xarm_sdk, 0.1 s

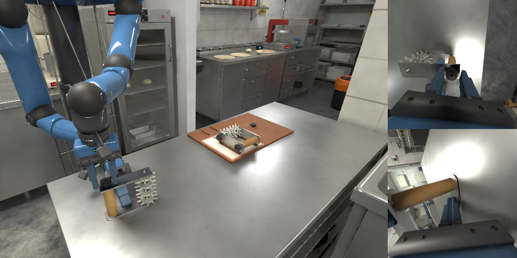R 573 -140 18, 84 -16 -52, -51 10 -86, 0. L 573 -185 124, 0 0 -100, -36 -93 0, 37. Base. Camera 1069 -338 509, -65 62 -45, 69 72 1
right.set_servo_cartesian([572.7, -140.4, 17.9, -121.2, 0.0, -100.7])
right.set_gripper_position(0)
left.set_servo_cartesian([572.9, -185.2, 124.3, -179.8, -0.2, -20.8])
left.set_gripper_position(337)
base.move(0.0, 0.0, 0.0)

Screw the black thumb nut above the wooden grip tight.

right.set_servo_cartesian([573.1, -140.6, 5.9, -122.9, 0.0, -100.6])
right.set_gripper_position(4)
left.set_servo_cartesian([576.3, -185.1, 122.6, -180.1, 0.1, 5.5])
base.move(0.0, -0.1, 0.0)
